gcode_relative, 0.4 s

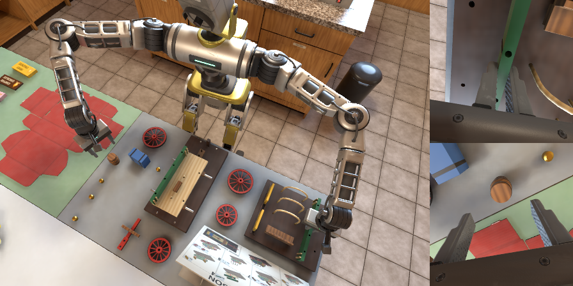R 439 -301 119, 0 0 -100, 92 -38 0, 70. L 438 537 47, 0 0 -100, -11 -99 0, 11. Base. Camera 697 235 953, -45 -14 -88, -34 94 2

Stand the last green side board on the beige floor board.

T2 G91 G1 X0.7 Y-25.1 Z77.8 A0.0 B0.0 C0.0 S0.4
